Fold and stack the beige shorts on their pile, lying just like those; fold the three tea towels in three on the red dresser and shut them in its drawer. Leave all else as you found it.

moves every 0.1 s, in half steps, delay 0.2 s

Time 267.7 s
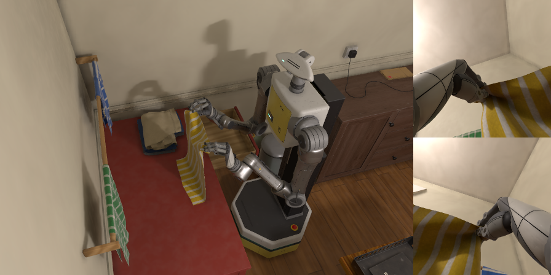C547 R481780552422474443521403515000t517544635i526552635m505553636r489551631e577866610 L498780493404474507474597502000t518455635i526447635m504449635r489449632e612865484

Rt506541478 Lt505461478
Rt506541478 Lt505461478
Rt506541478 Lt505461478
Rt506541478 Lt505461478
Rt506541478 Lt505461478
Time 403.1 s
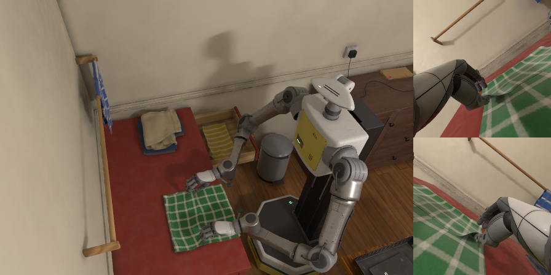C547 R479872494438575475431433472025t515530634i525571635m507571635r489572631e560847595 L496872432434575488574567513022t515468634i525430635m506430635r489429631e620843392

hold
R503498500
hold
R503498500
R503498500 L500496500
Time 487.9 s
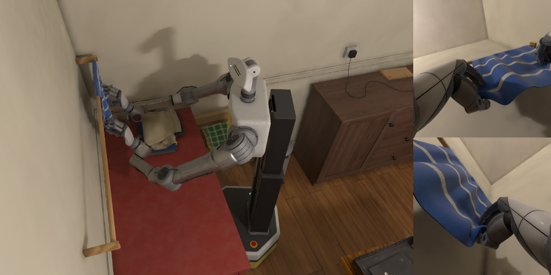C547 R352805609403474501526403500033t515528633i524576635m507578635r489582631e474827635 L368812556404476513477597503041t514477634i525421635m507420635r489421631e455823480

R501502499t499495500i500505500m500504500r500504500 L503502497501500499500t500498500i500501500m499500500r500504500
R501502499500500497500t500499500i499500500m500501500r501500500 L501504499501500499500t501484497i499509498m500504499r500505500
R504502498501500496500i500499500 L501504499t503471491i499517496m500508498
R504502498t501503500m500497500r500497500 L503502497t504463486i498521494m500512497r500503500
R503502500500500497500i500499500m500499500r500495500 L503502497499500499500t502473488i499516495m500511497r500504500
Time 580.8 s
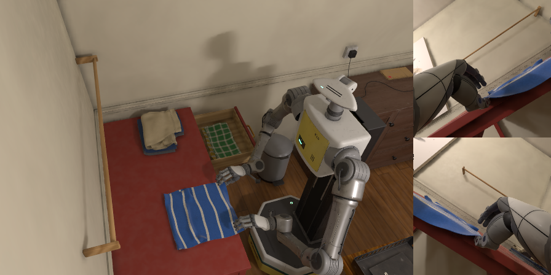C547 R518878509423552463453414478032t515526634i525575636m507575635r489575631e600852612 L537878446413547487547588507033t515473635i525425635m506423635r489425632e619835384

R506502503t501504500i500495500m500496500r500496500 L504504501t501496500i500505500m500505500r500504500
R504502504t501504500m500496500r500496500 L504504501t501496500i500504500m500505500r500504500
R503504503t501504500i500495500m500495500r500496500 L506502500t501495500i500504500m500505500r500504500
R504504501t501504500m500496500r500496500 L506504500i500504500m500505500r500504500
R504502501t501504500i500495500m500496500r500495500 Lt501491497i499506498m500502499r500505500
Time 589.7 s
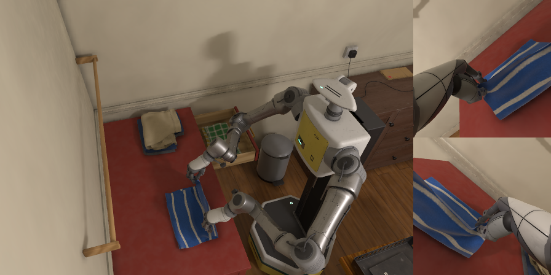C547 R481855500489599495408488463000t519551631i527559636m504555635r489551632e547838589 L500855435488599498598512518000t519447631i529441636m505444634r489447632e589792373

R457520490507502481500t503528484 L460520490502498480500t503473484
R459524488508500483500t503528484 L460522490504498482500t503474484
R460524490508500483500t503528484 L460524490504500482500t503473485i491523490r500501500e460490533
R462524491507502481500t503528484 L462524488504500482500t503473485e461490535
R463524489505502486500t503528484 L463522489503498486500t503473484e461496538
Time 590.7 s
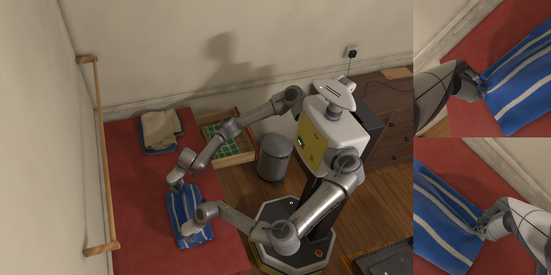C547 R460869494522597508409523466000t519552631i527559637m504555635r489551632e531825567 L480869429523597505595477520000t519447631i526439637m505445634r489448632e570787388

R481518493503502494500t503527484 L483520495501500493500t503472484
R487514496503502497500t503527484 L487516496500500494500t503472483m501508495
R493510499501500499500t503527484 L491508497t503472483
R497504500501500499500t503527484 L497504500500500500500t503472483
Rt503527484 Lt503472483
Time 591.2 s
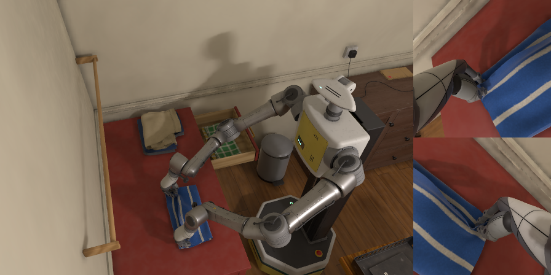C547 R455875493529595510411530467000t519552631i527559637m504555635r489551632e528820557 L474875428530595506593469520000t519447631i527439637m506445634r489449632e564790397

Rt503527484 Lt503472483
Rt503527484 Lt503472484
R501498501t503527484 Lt503472484
Rt503527484 Lt503472483
Rt503527484 Lt503472483
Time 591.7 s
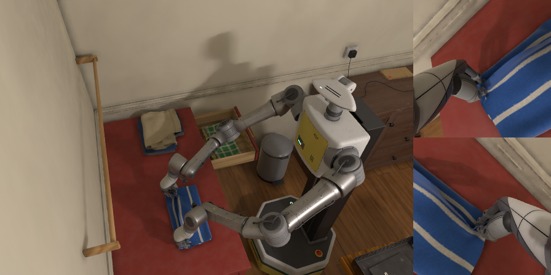C547 R454875493529595511411531467000t519552631i527559637m504556635r489551632e528820556 L474875428530595507593469520000t519447631i527439637m506446633r489449632e563791398

Rt503527484 Lt503472483
Rt503527484 Lt503472483
Rt503527484 Lt503472483
Rt503527484 Lt503472483
Rt503527484 Lt503472483
Rt503527484 Lt503472483
Rt503527484 Lt503472483
Rt503527484 Lt503472484
Rt503527484 Lt503472483
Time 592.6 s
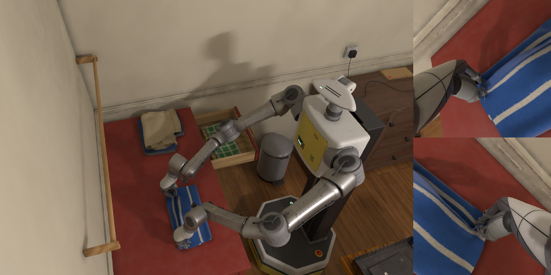C547 R454875492529595511411531467000t519552631i527559637m504555635r489551632e528820556 L474876428530595507593469520000t519447631i527439637m507446633r489449632e563791398

Rt503527485 Lt503473484m499508496
R500500500497500506500t501518490i495482491m502494496r500503500 L500500500499500504500t501482490i494520491m499504498r500497500
R499500499496500510500t499503499i496491496m502499499r500506500 L499498499497500509500t499497499i496510496m500499501r500495500
R499500499495500514500t498488503i498502499m502506501r500508500 L497500500496500516500t498512503i497500499m501492502r500492500
R497500497493500519500t498488504i497499499m501503501 L497500500496500521500t498511503i498502499m501495502
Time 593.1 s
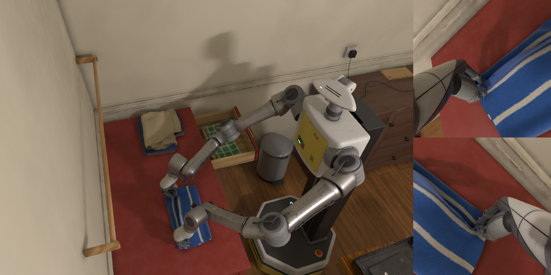C547 R454876492527596510410529467000t519552631i527560637m504556635r489552632e528820557 L474876428529596506593471520000t519447631i527439637m506446633r489448632e563791398

R497502497492500520500t497484504i498501498m501506500r500507500 L496502499496500521500t497516503i498500498m501491502r500493500
R496504496492500520500t499492502i499501500m500502500r500504500 L494504500496500521500t498511502i499502498m501495501r500498500
R493504496492500520500t499495500i500505500m500505500r500506500 L492502500496500521500i500496499m500495500r500495500
R491500497492500520500t500501499i500502500m500501500r500502500 L492500500498500520500t500500499i500498501m500499500r500498500e508518497
R489496497493500521500t500498499i500504500m500504500r500504500 L489498497496500521500t500502500i501494501m499497500r500495500
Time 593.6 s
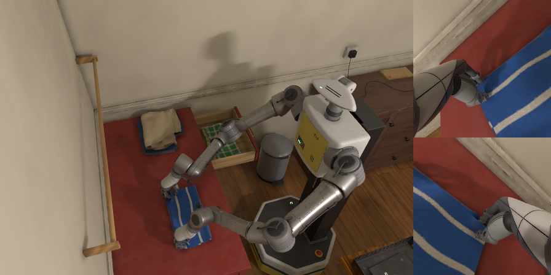C547 R452876491512599504407512466009t516537635i525561635m507562635r489562631e532826562 L471876427512599502597488521008t516462635i524439635m507438636r489438631e567795394

R486496497493500521500t500500499i500501500m500501500r500501500 L487498496496500521500t500500499i500498501m500499500r500498500
R484496496493500519500t499496500i500504500m500504500r500504500 L484496496496500518500t499504500i500495500m500496500r500495500
R480496495495500514500t500498500i500502500m500502500r500502500 L482496496496500516500t500501500i500499500m500499500r500499500
R480498495495500511500t499495500i500505500m500505500r500505500 L480498495497500514500t499504500i500496500m500496500r500496500
R479496493496500510500t500498500i500502500m500502500r500502500 L479496493499500510500t500501500i500499500m500499500r500499500
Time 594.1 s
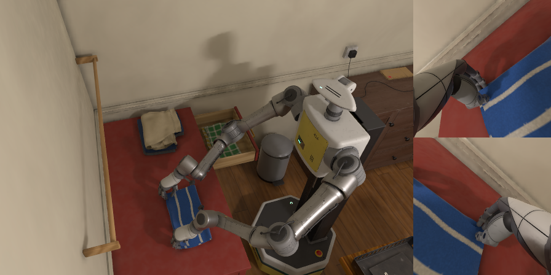C547 R447876489493600498406493465014t516536634i525565635m507566635r489566632e535830564 L466876426494600498598506521014t516465634i525434636m507434636r489434631e571800393

R480494495497500509500t499495500i500505500m500504500r500504500e490488485 L479494493499500507500t499504500i500496500m500495500r500496500
R481492493t500498500i500502500m500501500r500502500 L482494496499500507500t500501500i500499500m500499500r500499500
R482488496t499495500i500505500m500505500r500505500 L483490498t499504500i500496500m500496500r500496500
R486486495t500499500i500501500m500502500r500502500 L484484496t500501500i500499500m500499500r500499500
R489478495t499496500i500504500m500505500r500504500 L487476496501500499500t499504500i500496500m500496500r500496500
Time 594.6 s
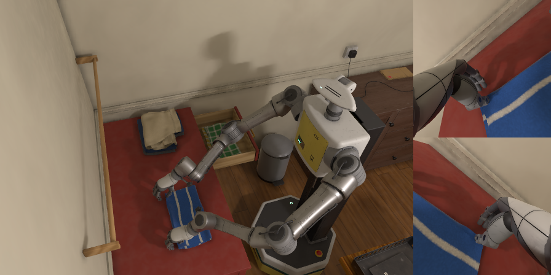C547 R440875488486599495407485465025t515530634i525571635m507571635r489572632e534829562 L460875424485599497597515520023t515469634i525430636m507430636r489429632e570803395

R491470497501500499500t500498500i500502500m500501500r500501500 L491470497500500497500t500501500i500499500m500499500r500499500
R497464500501500496500t499495500i500505500m500505500r500504500 L497464500501500496500t499504500i500496500m500496500r500496500e483470503
R504464501501502496500t500498500i500502500m500501500r500501500 L503464503500500494500t500501500i500499500m500499500r500499500e487468499
R504468501501500496500t499496500i500504500m500504500r500505500 L504468501t499504500i500496500m500496500r500496500e489474500
R507476501501500496500t499495500i500505500m500505500r500506500 L507476504501500496500t500501500i500499500m500499500r500499500
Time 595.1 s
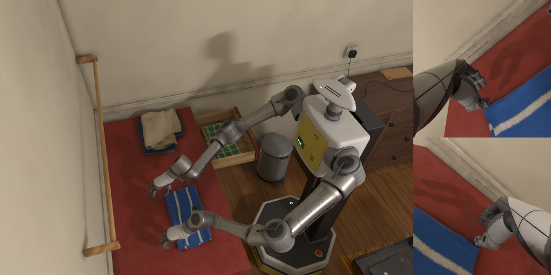C547 R437870486487599495407487465034t515526634i525576635m507576635r489576632e531825560 L457870424487599497597513521029t515472634i525427636m507427636r488426632e568798396

R513484504501500496500r500505500 L513486504501500496500t499504500i500496500m500496500r500496500
R523492505501500496500t500499500i500501500m500501500r500500499 L520492505500500494500t500501500i500499500m500499500r500499500
R537494508503498494500t500497500i500502500m500502500r500502500 L533492509501500493500t499504500i500496500m500496500r500496500
R553494512504498490500t500498500i500501500r500501500 L548492516503502491500t500501500i500499500m500500499r500500499
R568492516505498489500t499495500i500504500m500504500r500505500 L563494518503502489500t499504500i500496500m500497500r500496500
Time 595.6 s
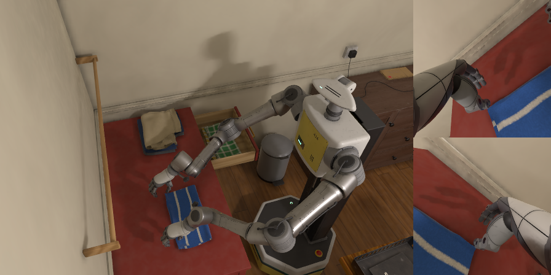C547 R440865487491600496407490466045t514520634i525582635m507582636r489582631e530823562 L459865424491600498597509521038t514476634i525422636m507422636r488422632e567793393

R577494518504498487500t500499500i500501500m500501500r500501500 L571496521503502486500t500501500i500500499m500499500r500499500
R580498521505498486500t499497500i500504500m500503500r500504500e513514532 L576498525504502484500t499504500i500497500m500496500r500496500e514484477
R581504520507498484500t500499500i500501500m500501500r500501500e513512529 L577502527504502484500t500501500i500499500m500499500r500499500e514484480
R580508521507498484500t499497500i500503500m500503500r500503500e516516527 L576508528501502484500t499504500i500496500m500496500r500496500e512490484
R577510518505498486500t500499500i500501500m500501500r500501500e517518522 L576512528501502484500t500501500i500499500m500499500r500499500
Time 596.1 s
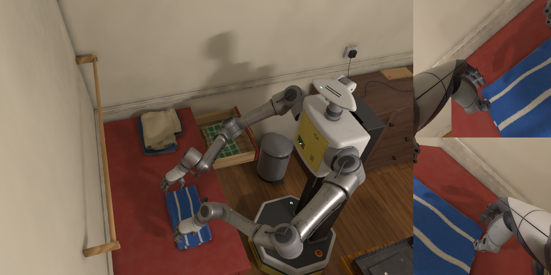C547 R458864491500600500407500464051t513517634i525584635m507584636r489585631e534828571 L476864430501600500598499519043t514479634i525420635m507419635r488419631e573790386

R570512517505498486500t500497500i500503500m500503500r500502500e516516518 L568512527503502486500t499504500i500496500m500496500r500496500
R560512516504498487500i500502500e514512514 L560512521504502487500t500501500i500499500m500499500r500499500
R543510510503498491500 L543512516501500490500t499504500i500496500m500496500r500496500
R528508505503500494500 L526506511501500493500t499504500i500496500m500496500r500496500
R514502503 L513502507
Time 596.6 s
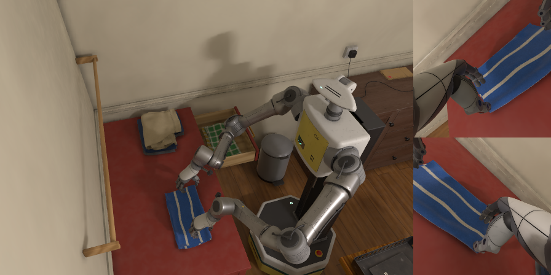C547 R477866496512599505408513463058t513514634i525588635m507588636r488588631e539833578 L494867436512599502598487518052t513483634i525415635m507415635r488414631e577789381

hold
hold
hold
R501508501 L501508501
R500518500 L500518500
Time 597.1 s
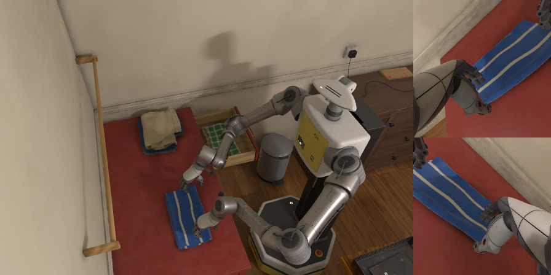C547 R481868497514599506408515463059t512513634i525588635m507589636r488588631e541834579 L498868438516599503597484518059t512487634i525412635m507411635r488411631e578789381

R500526500 L501526499
R503528500 L503528500
R506526503 L506526503
R507520504 L507520504
R510512504 L511514503
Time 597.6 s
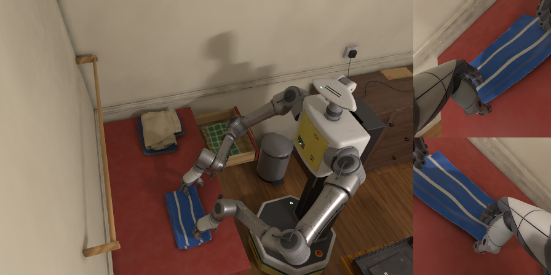C547 R481874497515599506409516463059t512513634i525588635m507589636r488588631e542835578 L498874438516599503597484517059t512487634i525412635m507411635r488411631e578792382

R511508503 L513508504
R513506504 L513504504
R513504504 L513504504
R514504505 L514504503
R516504504 L516504504
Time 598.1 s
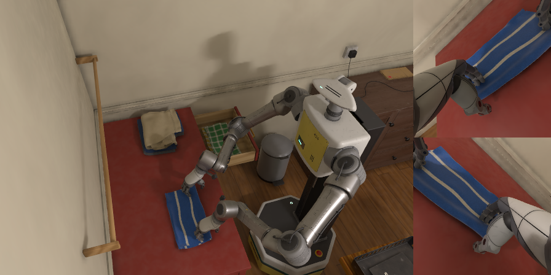C547 R483877498514599506408515463059t512513634i525588635m507589636r488588631e545838579 L500877439516599503597484518059t512487634i525412635m507411635r488411631e579796382

R517502505 L518504504
R520502505 L521502507
R526502508m499499500 L527502507e504500496
R533502509 L533502509e506500494
R538502512 L538502512m499501500e510504493
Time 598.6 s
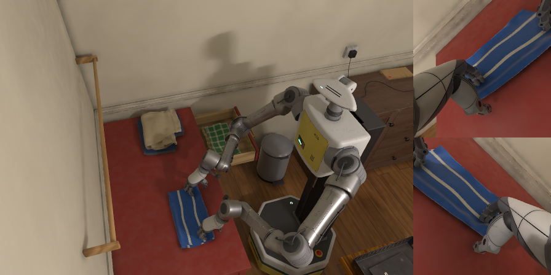C547 R487877499514599506408515463060t512513634i525588635m507589635r488589631e547839581 L504877440515599503597485518060t512487634i525411635m507411635r488411631e581797381

R544500512m500499500 L546502513e513506493
R548500513 L548502513
R548502513 L550502515
R547500515 L550502515i500501500
R547500515m500499500e517506519 L550502515
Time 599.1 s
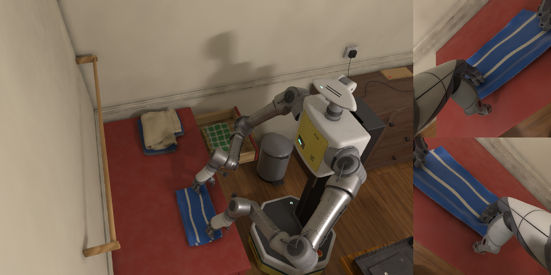C547 R498877502513599506408514463059t512513634i525588635m506589635r488589631e552842586 L515877443515599503597485518060t512487634i525411635m506411635r488411631e585797378

R548502516 L550502515
R550502515 L550502515
R547500512 L548502513e510506496
R544500512 L546502513m500501501e507504496
R541502512 L541502512
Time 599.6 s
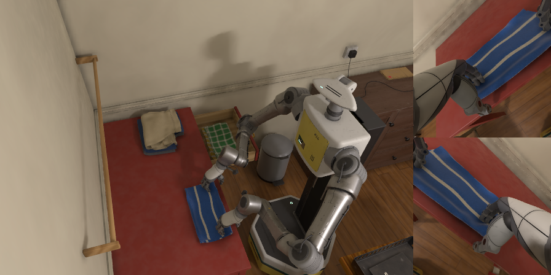C547 R510878506513599505408514463059t512513634i525588635m506588635r488589631e559845592 L527877446515599503597485518060t512487634i525411635m506411635r488411631e589800375

R538502512 L540502510
R534502511 L536504509m501501500
R528500508 L530504509
R521500507m501499501 L526502508
R517502505 L520502505
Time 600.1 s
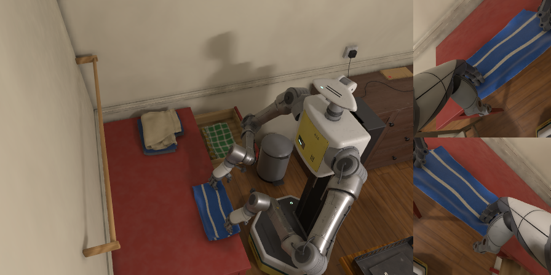C547 R520877509513599505408515463059t512513634i525589635m506588635r488589631e565848595 L537877449514599503597485518059t512487634i525412635m507412635r488411631e593802374

R513502504 L514502503
R510500504 L511502503
R506496503 L509498503i500499500m499500500
R503492500m499500500 L504492501
R503490500499500501500 L501490501499500501500
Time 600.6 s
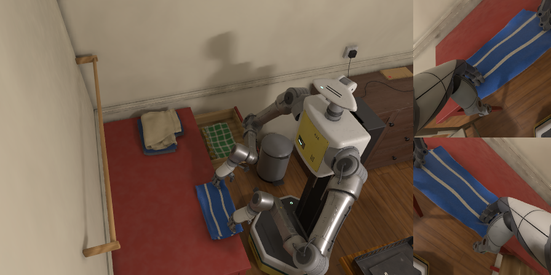C547 R523877510514599506408515463059t512513634i525589635m507588636r488589631e567849597 L540877450515599503597485518059t512487634i525412635m507412635r488411631e594804374

R503490500497500506500 L503492503499500507500m500499500
R504492501496500510500 L506492503497500511500
R506492503493500516500 L507492501496500516500e510508498
R507492504492500523500 L507492501495500523500e516516498
R506494503488500527500m500501500r500501500 L506496503495500528500e523528500
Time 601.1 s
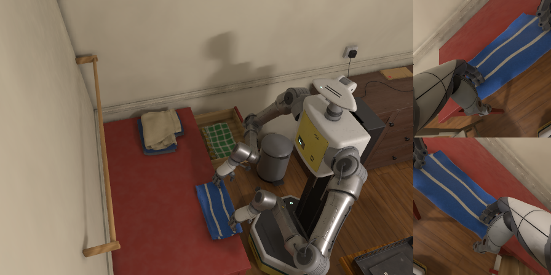C547 R523875510509600503408509463059t512513634i525589635m506588636r488589631e568849598 L541875450509600501598491518060t512487634i525411635m506411635r488411631e595805373

R507500501488498530500 L506500506495502534500
R507506498487498534500e549506530 L506504508494502535500t500501500
R508510497485498536500 L504510510494502535500
R507512498484500534500t500499500i500501500m500501500r500501500 L503514511495502537500m500499500r500499500
R507514498484500534500 L503514511494502538500e522542518
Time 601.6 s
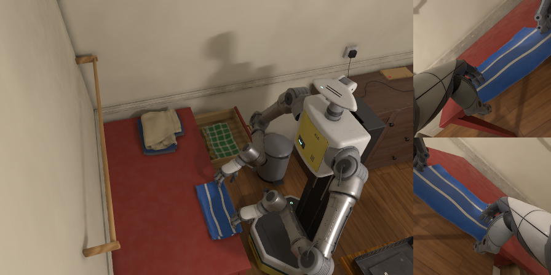C547 R524875509481598492410480462060t512513634i525589635m506589636r488589631e579850604 L541875451481598496597519517060t512487634i525411635m506411635r488411631e601812374

R506514500485498536500 L504514507494502538500e517536517
R506514500485498536500 L504514504495502537500e520536517
R506514503484498534500 L506516503495500537500e522536515
R507514504484498534500 L507514501495500537500e519532518
R507516504484498534500 L507514501495502537500e516530518
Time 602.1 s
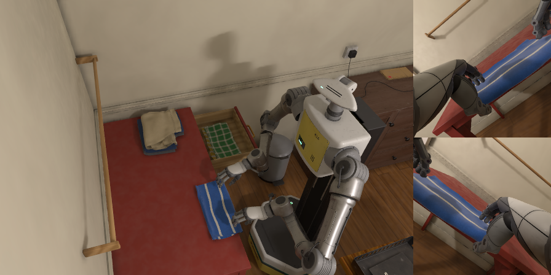C547 R524878508452585480421448467061t512512634i525589635m506590636r488590631e595853609 L540878453449586492585552513061t512488634i525411635m506410635r488410631e607823378

R509516503487498531500 L507514501494502535500e513528518
R506516503486498529500 L507514501495502531500e509526520
R503512503488498524500 L506510500496500524500e505520515
R503510503490498519500 L506510500498500520500e503516514
R503506503496498513500 L504504501497502514500
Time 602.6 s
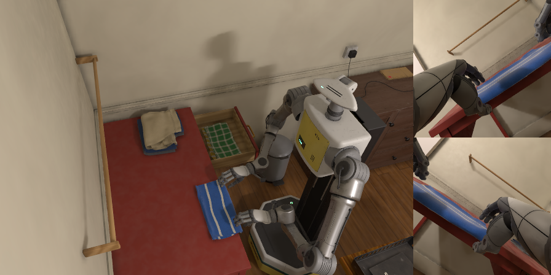C547 R524881509430565469440424474061t512512634i525589635m506590636r488590631e605853611 L541881453425565489564576509061t512488634i525411635m506410635r488410631e611831383

R503504503497500509500 L503502500499502510500
hold
hold
hold
R493498502t500502500i500499500m500499500r500497500 L494498497t500499500i500501500r500503500
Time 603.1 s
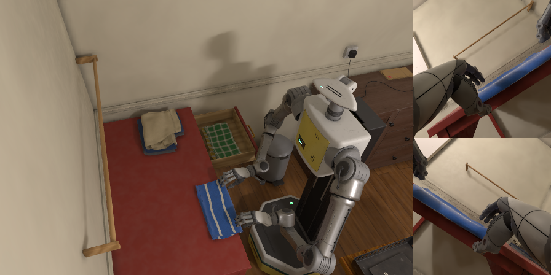C547 R525882509425557467448418477061t512512634i525589635m506590636r488590631e602853611 L541881453419557489557582508061t512488634i525411635m506410635r488410631e612834385

R484498502t500508500i500495500m500497500r500494500 L486500495t500492499i500504500m500502500r500506500
R480502498t500502500i500498500m500498500r500499500 L481502493t500499500i500501500m500501500r500501500
R480504495t501503500i500496500m500496500r500498500 L480504495t500497500i500504500m500505500r500502500
R481506493t501504500i500495500m500495500r500496500 L482506496t501497500i500505500m500505500r500504500
R484508496t501504500m500494500 L484508496m500505500
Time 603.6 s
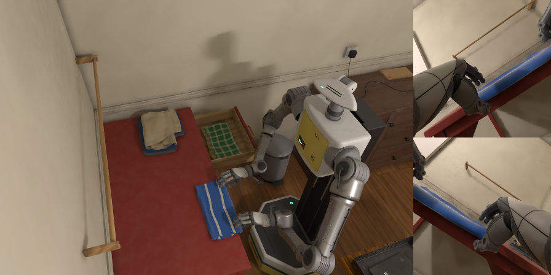C547 R521882508425557467448418477054t513516634i525586635m506588636r488587631e601853611 L537882452419557489557582508056t513484634i525413635m506411635r488413631e611833385

R489508497t501504500i500495500m500494500r500495500 L489508497t501496500i500505500m500505500r500505500
R494508497t501503500i500495500m500495500r500495500 L494508500t501496500i500505500m500505500r500505500
R499506499t501503500 L500508500m500505500
R504506501t500503500i500498500r500496500 L504506501t500499500i500501500m500501500r500503500
R509504503t501514498i499493499m500495499r500494500 L507502501t501490498i500506499m500503499r500505500
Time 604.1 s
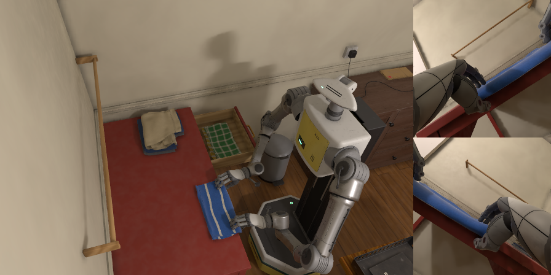C547 R518885507425557467448418477042t514521634i525579635m506579636r489580631e597854609 L534885451419557489557582508043t514479634i525421635m506420635r488420631e610833386

R511502503t500501500i500500501m500499500r501500500 L511500503t500499500i500501500m500501500r500501500
R513502504i500500501r500501500 L513500504t500498500i500502500r500501500e499502501
R513502504i500501500r500503500 L513502504t500492499i499507499m500504500r500503500e499502501
R513500504i500499499 L513500504t501483496i499512497m500506498r500505500e501502501
R513500504m500498499 L514500503t501488497i499510498r500506500
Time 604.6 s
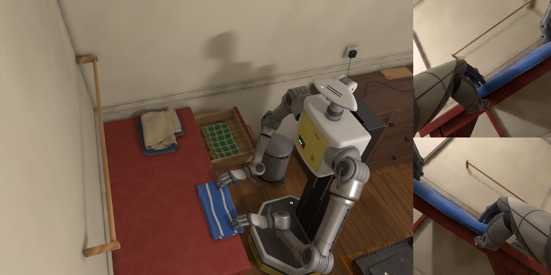C547 R520885508425557467448418477038t514525634i525579636m506579636r489578631e598854609 L536885451419557489557582508038t514475634i525421636m506421635r488423632e610834387

R511500503 L511502503t499497500m500505499r500506500
R510500501i500498500 L510504501t498505502i500505500m500503500
R507498501m501497499 L507504501t498506502i500504500m500502501
R504498501 L506504500t499505501r500504499
L504504501m500503500
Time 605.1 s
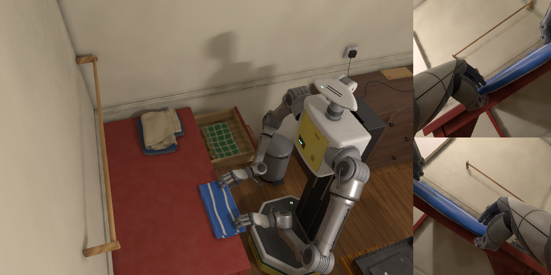C547 R522885508425557467448418477039t514524634i525579635m506579636r489579632e600853610 L538885452418557489556582508025t516465633i525425635m506425635r488426633e611834387

Ri500498499 Lt499503501
Li500504500r500503499
Rm499498499
R501500501m499498500 Lt500501500
Ri500499500
hold
Lr500502499
hold
R497496500 L499500499
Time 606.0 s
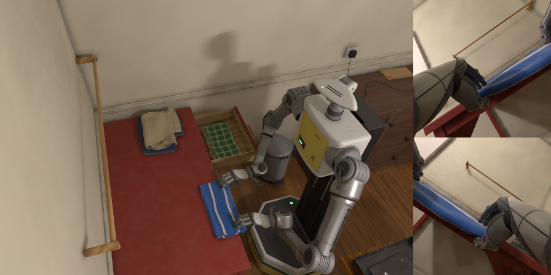C547 R523885509425557467448418477038t514524634i525577635m506578635r489579632e600853610 L539885452418557489556582508031t515471634i525425636m506424636r488426632e611835387

R493492499i500500501r500499500 L494496497r500501500
R490490496t500502500m500499500r500497500 L490494496t500501500i500503499
R490492496t501509499i500496500m500498500r500494500 L489494495i500501499m500501500r500499500
R491492497t502520496i499489498m500495499r500494500 L489494495t500502500i500499500m500499500r500498500
R492492500t502527492i499485496m500492498r500495500 L491492497t500500501i500501500m500501500r501500500
R494492500t499496501i500500501m500499500r500499500 L496492499t500498500i500501500r500502500
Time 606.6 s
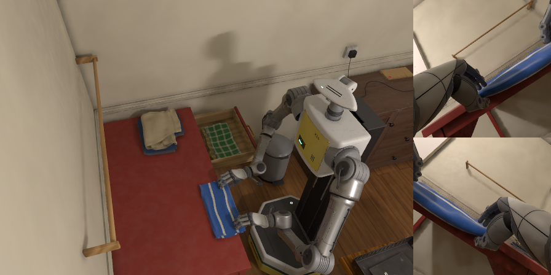C547 R520884508425558467448418476034t515526634i525577636m506576635r489576632e599853610 L537884451419557489557582508029t515472634i525428635m506427635r488427632e611834386

R497492500t498493503i500502501m500501501r500499500 L499492499t501491498i499505499m500503499r500506500
R499492501t498493503i500501501m500501501r500496500 L500494500t500498500i500501500m500501500r500504500
R501494501t500503500i500496499m500498500r500495500 L501494499t500498500r500502500
R503494503t500498501i500501500m500500501r500498500 L503494500t500490498i500505499m500503499r500502500
R504496501t500499501i500499500m500498500r500499500 L506496500t500500501i500501500m500502500
